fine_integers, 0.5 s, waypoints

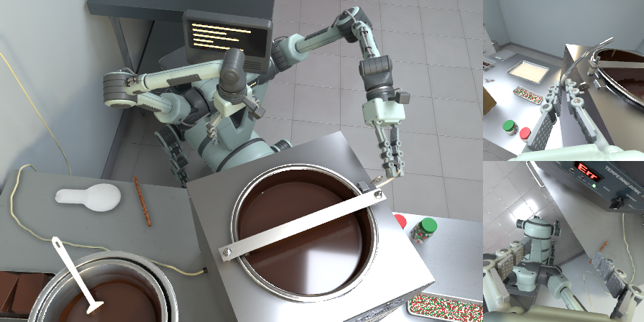R 355 -215 1254, 0 0 -100, 0 -100 0, 116. L 724 -36 1359, 80 -47 -37, -35 -87 35, 9. Camera 891 -621 2200, -40 33 -85, 62 79 1
35541,-21484,125401,-31412,24,-19,11598,72405,-3632,135868,22563,-1635,13718,873

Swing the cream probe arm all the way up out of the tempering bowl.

35297,-22652,124070,-31438,300,-77,7600,72450,-3936,135658,22547,-1430,13503,1897
